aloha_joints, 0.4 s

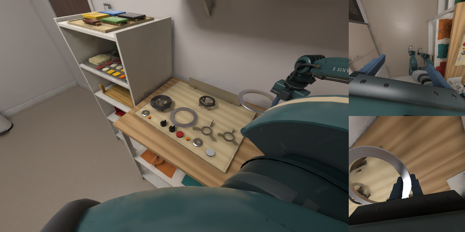R joints 66 111 -87 84 -79 71 62, 208 -679 150, 1 0 -100, -100 2 -1, 22. L joints -4 133 35 104 139 -101 34, 328 295 493, 0 0 -100, 0 -100 0, 110. Torso joints 496. Base. Head -34 46. Camera 96 -46 566, 58 -39 -72, -56 -83 0
[-0.066, 2.314, 0.612, 1.814, 2.431, -1.767, 0.602, 1.00, 1.156, 1.942, -1.526, 1.470, -1.375, 1.239, 1.086, 0.20, 0.496, 0.000, 0.000, 0.000, -0.599, 0.797]

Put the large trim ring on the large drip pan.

[-0.066, 2.313, 0.612, 1.814, 2.431, -1.767, 0.601, 1.00, 1.176, 2.146, -1.658, 1.476, -1.294, 1.172, 1.155, 0.11, 0.496, 0.000, 0.000, 0.000, -0.598, 0.797]
